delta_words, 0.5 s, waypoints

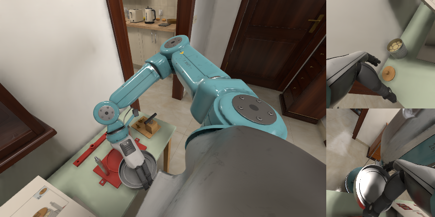R -87 456 194, 0 100 -1, 60 -1 -80, 96, tips 16 -24 116, 22 117 118, 4 117 120. L -634 463 -341, 0 100 0, 61 0 -80, 96, tips 15 12 123, 21 -106 124, 4 -106 125. Base. Head -63 42. Camera 615, 0 67 74, 100 0 0

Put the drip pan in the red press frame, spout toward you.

R left 1 up 1 near 1 cw 1t498506502i500487505m500493502 L down 1 near 1 tipaway 1 cw 1t500500500 B500467485 E504501
